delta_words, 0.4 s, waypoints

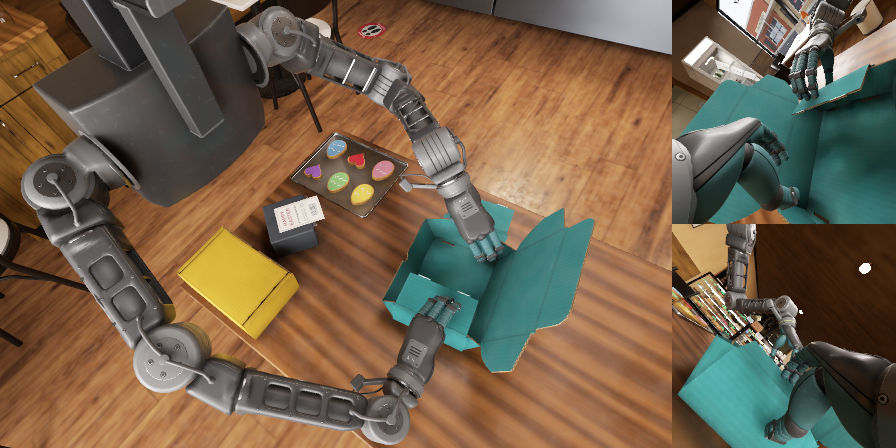R 99 761 272, 56 64 53, 23 -74 64, 64, tips 15 7 125, 21 86 125, 4 86 125, -13 87 122. L 194 731 417, 34 94 -5, -25 14 96, 40, tips 16 -19 124, 21 -74 125, 4 -74 125, -12 -75 121. Base. Camera 839, -12 82 56, 99 14 0

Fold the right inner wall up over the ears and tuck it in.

R left 2 down 3 near 1 tipaway 0 close 3t500500500i500494501m500500500r500500500 L left 14 down 1 away 22 tipnear 4 ccw 17 tipleft 5 close 1t500500500i500500499m500500500 B500500500
